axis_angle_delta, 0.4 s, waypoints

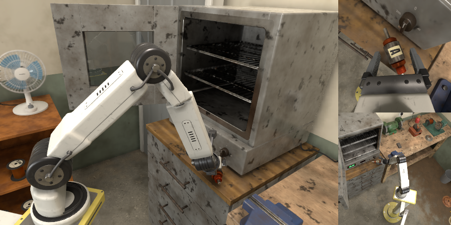R 458 -377 61, 75 -20 -63, -5 -97 25, 67. Camera -247 -339 610, 88 17 -45, 21 -98 3

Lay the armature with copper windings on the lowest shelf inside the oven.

position: -0.2 -0.6 -3.4; rotation: 0.29 -0.80 0.53 6.3
